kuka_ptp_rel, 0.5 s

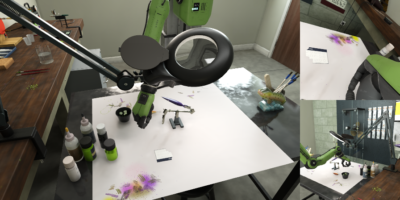R joints 21 22 88 -81 36, 570 -365 46, -4 1 -100, 78 -63 -3, 0, tips 18 38 106, 19 54 108, 7 45 65, -10 42 58. Torso joints 681. Camera 1137 -438 582, -80 13 -58, 18 98 -3

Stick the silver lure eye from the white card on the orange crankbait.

PTP_REL {A1 -17.06, A2 6.28, A3 20.25, A4 -6.96, A5 16.27}
